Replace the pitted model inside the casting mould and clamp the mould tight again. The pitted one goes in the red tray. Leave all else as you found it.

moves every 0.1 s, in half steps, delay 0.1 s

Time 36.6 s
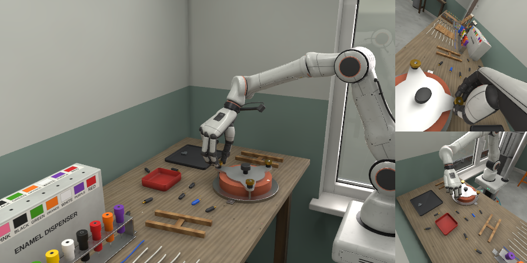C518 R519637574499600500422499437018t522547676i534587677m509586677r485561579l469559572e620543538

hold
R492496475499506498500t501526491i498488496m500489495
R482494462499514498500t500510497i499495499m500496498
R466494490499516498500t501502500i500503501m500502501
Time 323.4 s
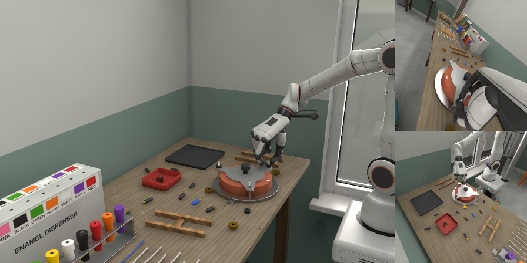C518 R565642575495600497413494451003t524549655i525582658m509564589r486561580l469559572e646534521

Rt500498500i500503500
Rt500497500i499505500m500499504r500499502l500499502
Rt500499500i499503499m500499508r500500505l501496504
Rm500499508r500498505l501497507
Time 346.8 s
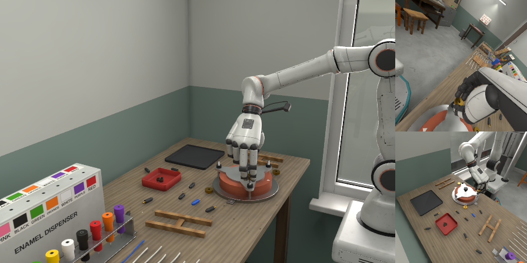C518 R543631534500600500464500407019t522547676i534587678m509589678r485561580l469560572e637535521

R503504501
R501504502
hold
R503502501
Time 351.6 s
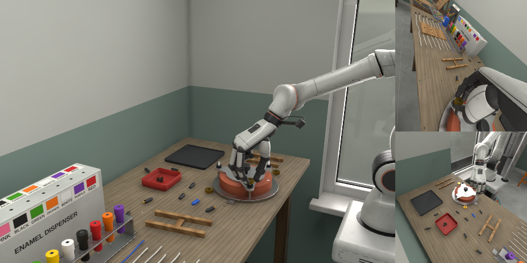C518 R543634534501600499402501482019t522548676i534587678m508588677r485561580l469560572e664535509

R502500503501504502500
hold
hold
R479502512503494501500t501513496i498491497m500493497
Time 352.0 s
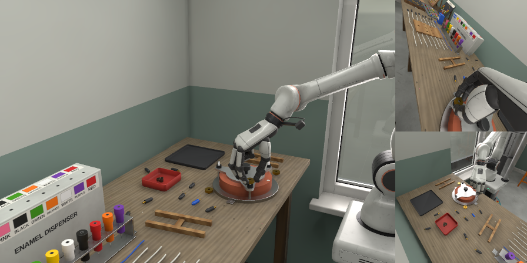C518 R543634534500600499401500484019t522548676i534587678m508588677r485561580l469560572e665535508

R463502512501490502500t500505499i499496499m500497499
R473502478501488502500t499503499i500502500m500503501
R500502444500488500500t498507498i501505501m500507502
R537502457498488501500t504510498i501506501m500506501
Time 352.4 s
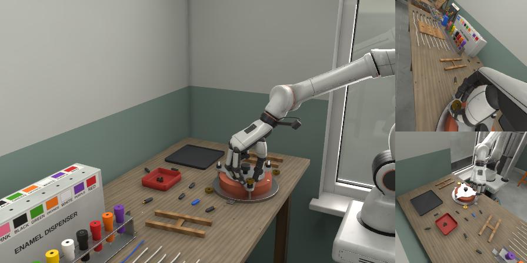C518 R540635530501600500403501476030t518536678i534587677m508587677r485561580l469560572e662535510

R555500507499488503500t503508499i500504501m500505501
R528496567499486503500t500497500i500504501m500504501r500498503l501498503
R484500595500486500500t500496500i500503500r501497504l501497503
R455504550498488497500m499489497l501498503
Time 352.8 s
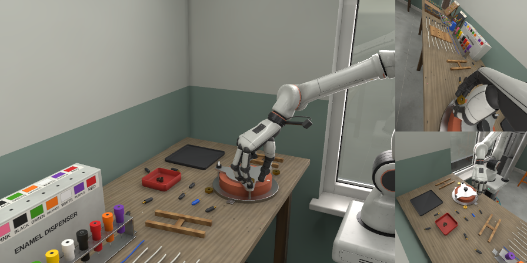C518 R545634535499600500406499467035t521543677i536598679m509599679r485560581l469558574e664535508

R452504477501490497500i497490498r500500502l500500502
R483498427502488499500i499496499m500499500r500500502l500500502
R523496424501488502500t500499500i500499500r500499503l501498503
R552496462497488502500t507507499i500501500r500498504l501498503
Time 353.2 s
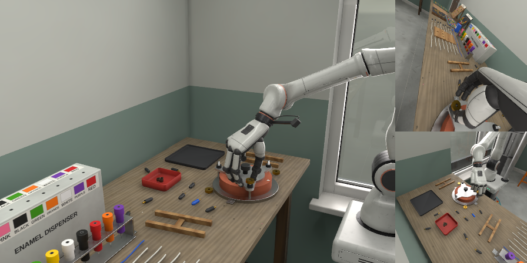C518 R541635529501600501410501457038t517533677i534591678m508592678r486558585l469557577e658534511

R557498518498488501500t506510499r500500503l501500502
R515498573498488501500t501502500m501501500r500500503l501500502
R466500592499488498500r500500503l501500502
R446504539501488497500t499498500m500489497l500500502
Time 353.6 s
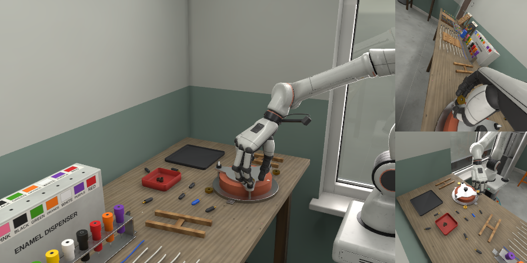C518 R545634536499600500414499450037t523541676i535599679m509600680r486557589l470556580e658535510

R457504467502488499500t499499500i498490499m500496499r500500502l500500502
R499498424500488500500m500499500r500500502l500500502
R537496429501488502500i500499500m500501500r500500502l500500502
R557498474498490501500i500501500
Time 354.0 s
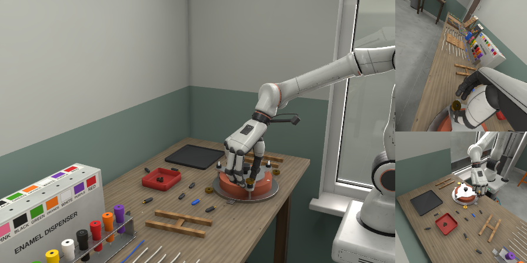C518 R542635529500600501419501441038t518533677i534592678m509592678r486557592l469555583e653534513

R551498528498488501500t505509499
R501498573497488499500t501502500r500500501l501500501
R449500583499488498500
R441504530501488497500t499499500m498489497
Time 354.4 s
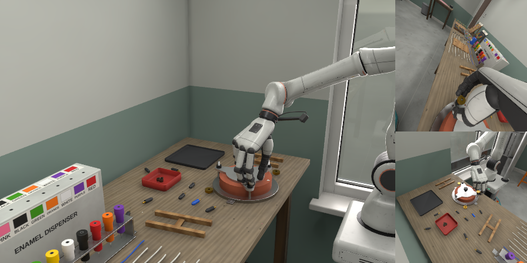C518 R545635536499600499424499435037t522541677i535598679m510600679r486557593l470556584e652534513

R465504460502488499500i498491498m499496499
R511498424501488502500m500499500
R550496436501488502500i500499500m500501501
R563496484498488501500t506507499
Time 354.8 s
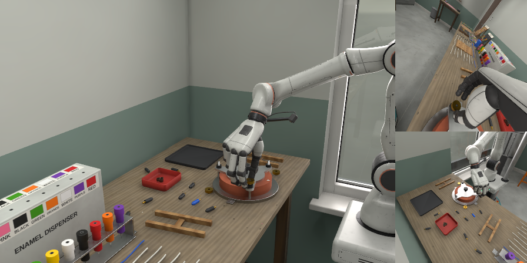C518 R543635529500600501432501427038t518533677i534592678m509593678r486557593l470556584e648534515

R546498538498488501500t505509499
R488500574497488499500t501502500
R435500571499488498500m500497499
R436504517501488497500t499499500m499490497
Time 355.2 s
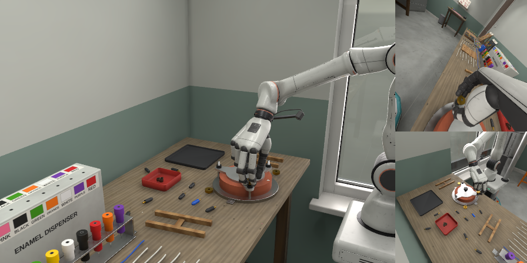C518 R541635538499600499439499420036t522541677i536601680m509595679r486557593l470556584e641535520

R475504454502488499500
R527498428503488501500i499497499m500499500
R561494446501488502500m500501500
R563496498498488501500t507507500i500501500
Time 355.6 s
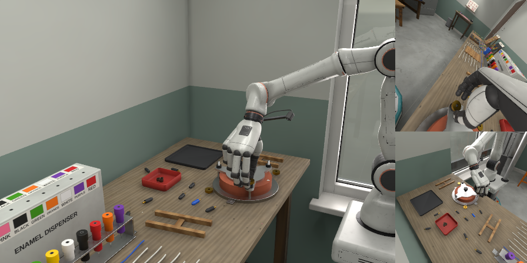C518 R544635529500600501447501415038t518533677i533592678m509593678r486557593l470556584e644534518

R537498548498488501500t505509499i500501500
R474500571497488499500t501502500
R422502557499488498500
R436504505501488497500t499499500m499490498
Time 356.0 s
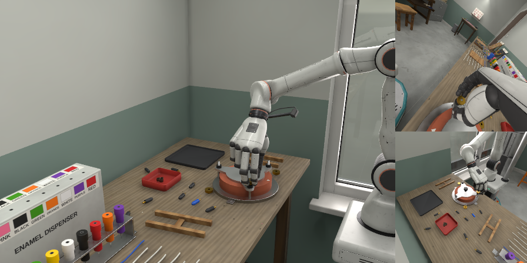C518 R543635537499600499454499411037t522541677i535598679m509599679r486557593l470556584e641535520

R484502449502488499500i498491499
R539498433503488501500m500499500
R565496457501490502500i500499500
R540498502498494501500t507507499
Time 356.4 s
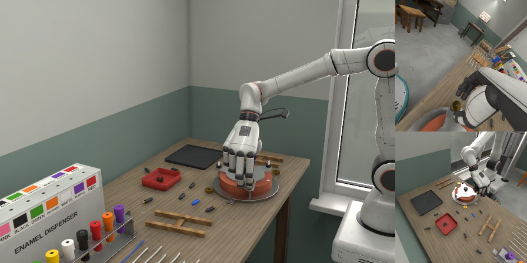C518 R544636529500600501464501407039t518532678i533592678m509592678r486557593l470556584e639535520

R493498539t505510499i501501500m500501500
R478500538t501503500
R493502516t500501500i500501500
Rt499499500
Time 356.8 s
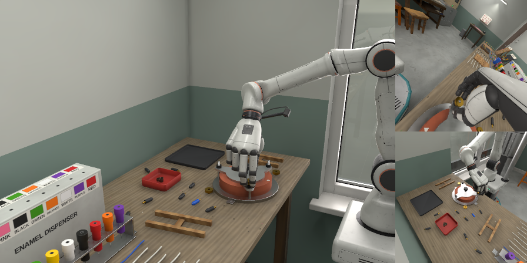C518 R543636534500600500465500406031t522541677i534593678m509593678r486557593l470556584e635536522

hold
hold
R501480502t500497500i500503500m500503500
R503464505500502500500t500495500i500505500m500505500
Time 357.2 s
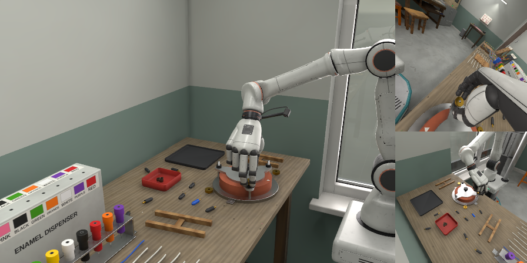C518 R543634534500600500465500406033t521540677i533594678m509594678r486557593l470556584e636536522

R513460518500512500500t500495500
R525468531500522500500
R537470548500534500500
R544472560500540500500
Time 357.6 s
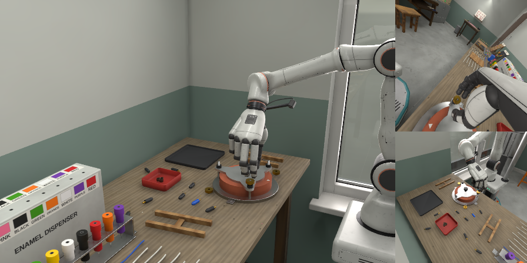C518 R547627541500600500450500413042t521535677i533598678m509598678r486557593l470556584e643535519

R547474565500544500500
R546478566502544499500
R546484566501544497500
R547488565501544497500
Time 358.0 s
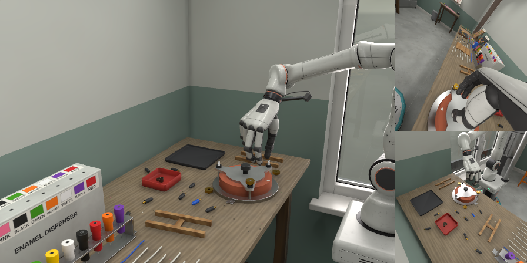C518 R557622555499600499425499434042t521535677i533598678m509598678r486557593l470556584e652534513

R547492565502544499500
R546498563502542499500
R545504564502542499500
R545512564503544498500
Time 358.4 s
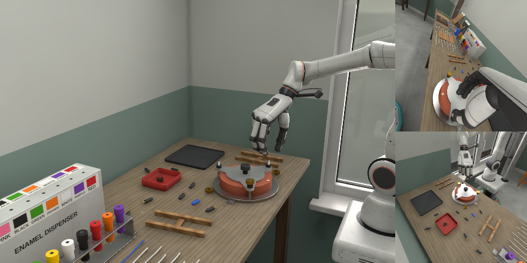C518 R567622569499600499408499462042t521535677i533598678m509598678r486557593l470556584e656535507

R546524566503544498500
R544536563503542498500
R541556557502538499500
R535570547502532499500
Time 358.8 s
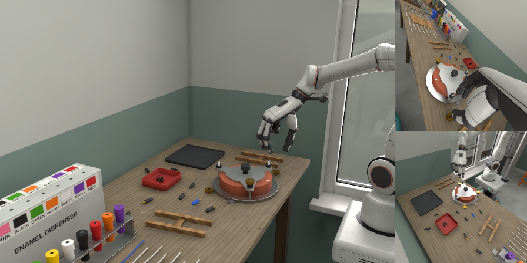C518 R577629582499600499400499493042t521535677i533598678m509598678r486557593l470556584e656535504

R523572531503520498500
R512564516503510498500
R504548507503504498500
R501532502
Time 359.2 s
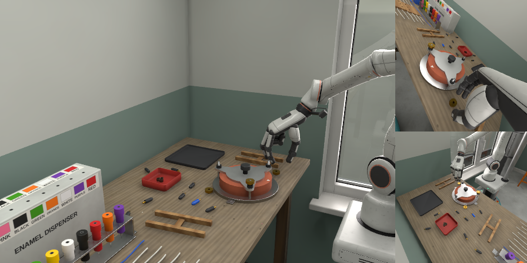C518 R580642587500600499400500504042t521535677i533598678m509598678r486557593l470556584e654534507

R502514499
R502504499
hold
hold
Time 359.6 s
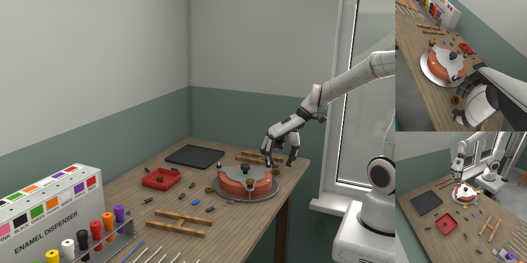C518 R580645587500600500400500504042t521535677i533598678m509598678r486557593l470556584e653534508

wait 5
R487510498
R479522496
R484534496
R495534499
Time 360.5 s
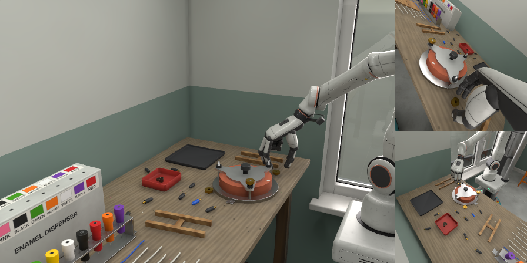C518 R578647587500600500400500504042t521535677i533598678m509598678r486557593l470556584e653534510

R499522498
hold
hold
hold
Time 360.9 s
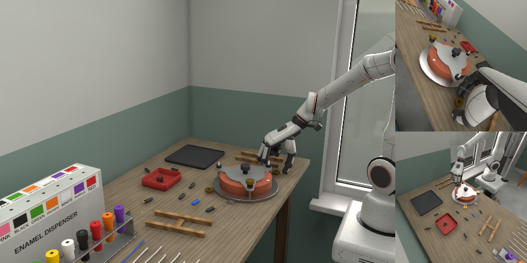C518 R577652586500600500400500504042t521535677i533598678m509598678r486557593l470556584e651534513

Rt500504500i500497500m500497500
Rt500506500i500495500m500495500
hold
Rt500505500i500495500m500495500
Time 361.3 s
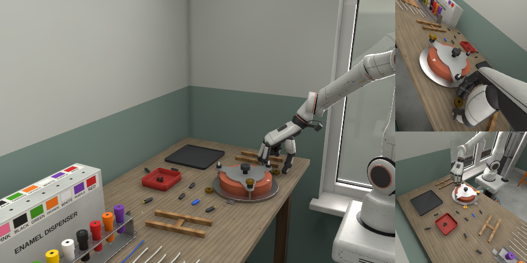C518 R577652586500600500400500504033t521540677i533594678m509594678r486557593l470556584e651534513

Rt500504500i500495500m500495500
Rt500504500i500495500m500495500
Rt500504500i500495500m500495500
Rt500504500i500495500m500495500
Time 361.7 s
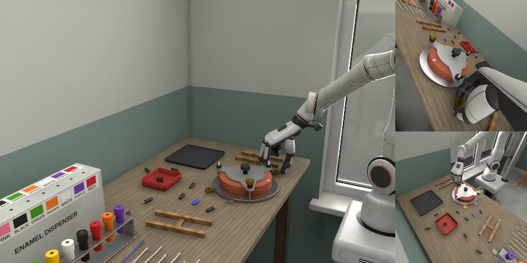C518 R577652586500600500400500504024t521544677i534589678m509589678r486557593l470556584e651534513

Rt500500499i500499500m500499500
Rt501507498i499497499m500498499r500500499l500500499
Rt501515496i499494498m500495497r500500496l500500496
Rt502520494i499491497m500492496l501500496
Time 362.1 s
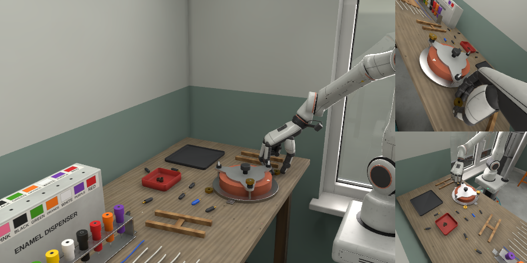C518 R577652586500600500400500504022t521545676i533588678m509587678r486557592l470556583e651534513

Rt502518495r500500496l501501496
Rt502518495i498490497m500492497r499500496l501501496
Rt501515496i498491497m500493497r499500496
Rt501512497i499493498m500495498r500501496l500501497
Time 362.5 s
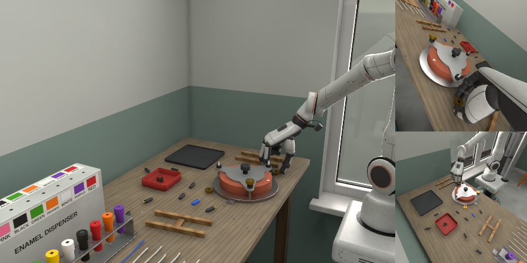C518 R577652586500600500400500504020t522546676i534588678m509587677r486557587l470557578e651534513

Rr500501496l500501497
Ri499493498r500501496l500501497
Rr500501496l500501497
hold
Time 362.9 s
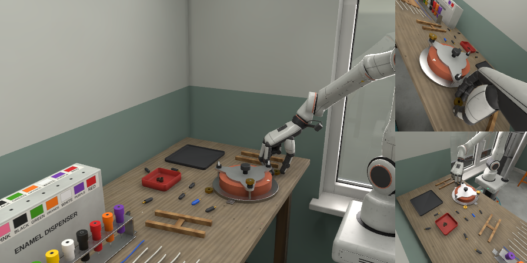C518 R577652586500600500400500504021t521545676i534587678m509587677r486558582l469558574e651534513

Rr499502498l500501498
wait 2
R500482500r500502499
R500462500
R497442499500494500500t501514496
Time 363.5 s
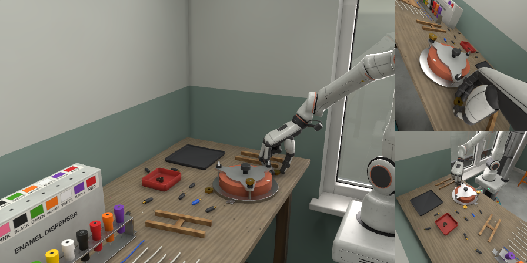C518 R577650586500600500400500504021t521545676i534587678m509587677r486560580l469559572e652534511

R495430496500486500500t501513497
R486424492500470500500t501515496i498492498m499494498
R479426487500454500500t502517495i498491497m499493497
R474444487497444499500t502518494i498490497m499492497
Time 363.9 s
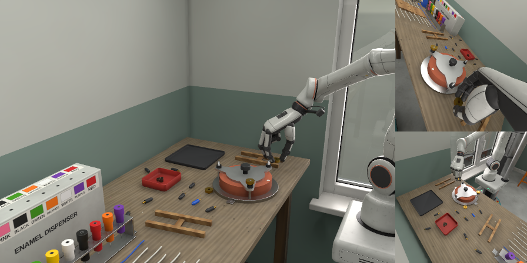C518 R575635585500600501401500488020t521546676i534588678m509587677r486561579l469559572e653534510

R473462486497440499500
R473482486497440499500t502518495
R470492485497440499500
R470502485497440499500
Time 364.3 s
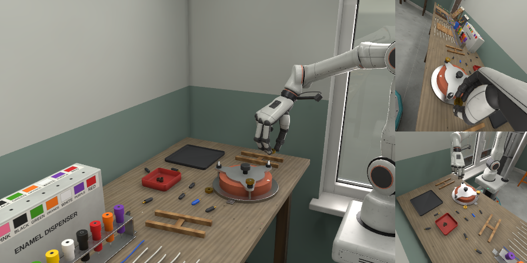C518 R570628582500600501413500451020t522546676i533588678m508586677r486561579l469559572e648534518

R472506484497442499500
R478510485497450499500
R481510488497460499500
R490506494497478499500
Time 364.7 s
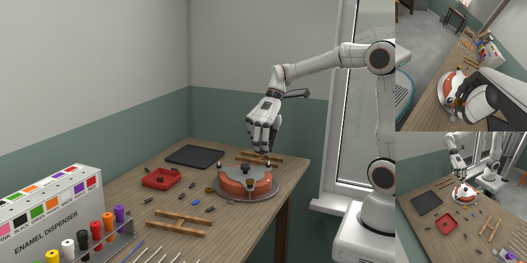C518 R563629579500600501443501418020t522546676i533588678m508586677r486561579l469559572e638537531

R496502498
hold
hold
hold
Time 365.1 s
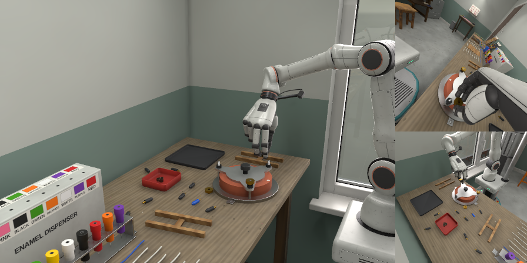C518 R562630578500600500449500414020t522546676i533588678m508586677r486561579l469559572e636537532

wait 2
R514500487
R523500480t500518495m500493498
R522502482
R513504490
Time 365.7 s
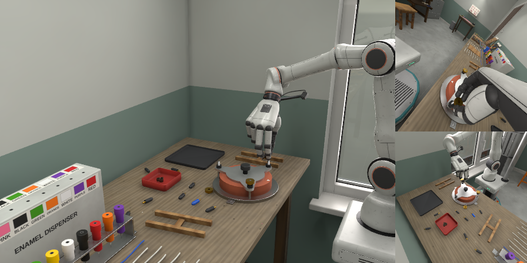C518 R565630575500600500448500414020t521546676i533588678m508587678r486561579l469559572e639536529

R506506494
R502504499
R500504500t501512497i499492498m500495498l500501500
R500504500
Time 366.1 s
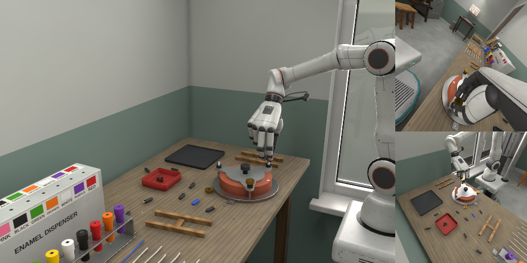C518 R566631575500600500448500414020t521546676i534588678m508587678r486561579l469559572e639536529

R502504499
R502504499l501500500
hold
hold
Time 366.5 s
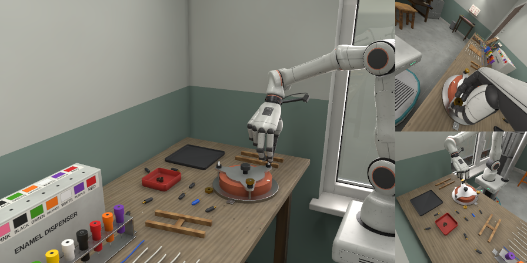C518 R566632575500600500448500414020t521545677i534587678m508587678r486561579l469560572e639536529

hold
R503504501
R503508501
R502510499
R502508499500506500500
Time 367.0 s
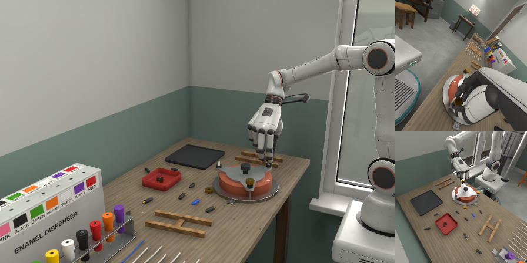C518 R566634575500600500448500414020t521545677i534587678m508587678r486561579l469560572e639536529

R502504499500538500500
R503500501500574500500t503515496i499492497m500494497
R503500501503590501500t503516495i498491497m500493497
R503500501503592501500t503518495i498490497m500492497
